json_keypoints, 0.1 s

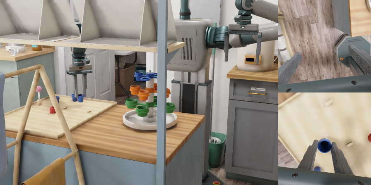R 537 -420 74, 1 0 -100, 80 -60 0, 36. L 427 399 304, 0 0 -100, 0 -100 0, 128. Base. Camera 2226 708 618, -88 -41 -26, -42 91 0
{"right": {"points": [535.8, -420.1, 194.2, 514.3, -403.4, 74.1, 558.8, -436.7, 74.3]}, "left": {"points": [427.1, 399.1, 424.1, 426.9, 325.2, 304.1, 426.7, 473.2, 304.2]}, "base": [0.0, 0.0, 0.000]}

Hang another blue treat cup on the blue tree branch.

{"right": {"points": [543.1, -365.1, 233.2, 535.4, -359.0, 113.2, 551.6, -371.0, 113.3]}, "left": {"points": [427.4, 399.6, 423.9, 427.1, 325.6, 303.9, 427.0, 473.6, 303.9]}, "base": [0.1, 0.0, 0.000]}
